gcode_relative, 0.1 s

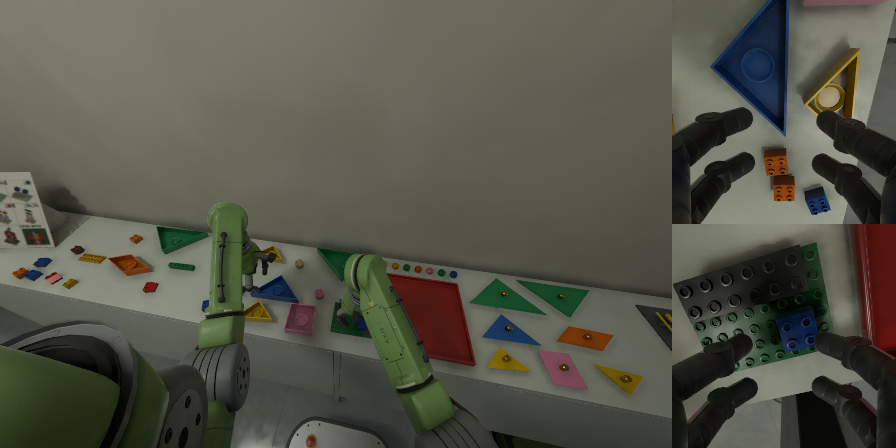R 396 4 58, 0 0 -100, -22 -97 0, 43, tips 18 -29 146, 18 30 146, -18 29 146, -18 -29 146. L 443 329 116, 0 0 -100, -100 -3 0, 44, tips 18 30 146, 18 -30 146, -18 -30 146, -18 30 146. Base. Camera 112 15 722, 71 13 -70, 18 -98 0

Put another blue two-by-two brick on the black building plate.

T1 G91 G1 X2.9 Y8.1 Z4.1 A-0.1 B0.0 C-8.5 S42.6
T2 G91 G1 X0.0 Y0.0 Z0.0 A0.0 B0.0 C0.0 S43.9
